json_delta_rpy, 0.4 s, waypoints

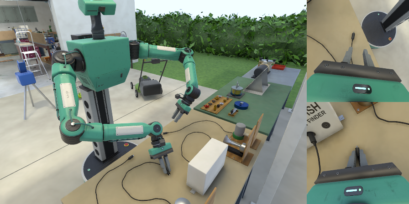R 681 -123 15, 57 -21 -80, -34 -94 0, 12. L 504 189 89, -30 -47 -83, -84 55 0, 34. Base. Camera 1044 -608 696, -60 66 -45, 75 67 -2

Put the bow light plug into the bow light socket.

{"right": {"position": {"x": 6.4, "y": 6.8, "z": 5.4}, "rotation": {"roll": 0.7, "pitch": -0.4, "yaw": 0.3}, "grip": 0.00}, "left": {"position": {"x": 1.0, "y": 0.2, "z": -0.3}, "rotation": {"roll": 0.4, "pitch": -0.1, "yaw": 0.6}}, "base": {"forward": 0.6, "left": -0.4, "turn_left": 0.0}}
